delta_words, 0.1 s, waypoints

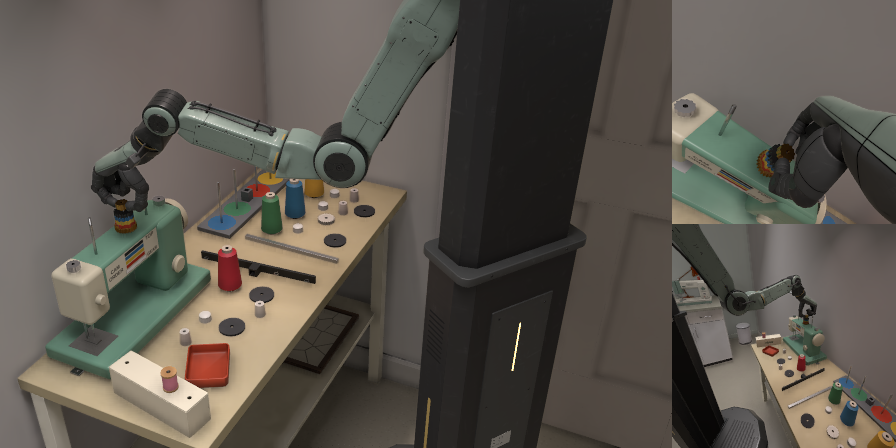R -435 829 1367, 0 100 0, -91 0 42, 9, tips 23 35 127, 24 75 129, 8 53 87, -13 49 77. Base. Camera 1102, 0 54 84, 100 0 0

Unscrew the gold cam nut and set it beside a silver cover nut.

R near 1 ccw 14 close 9t501510497i502489496m500500495r500500496 B500500500
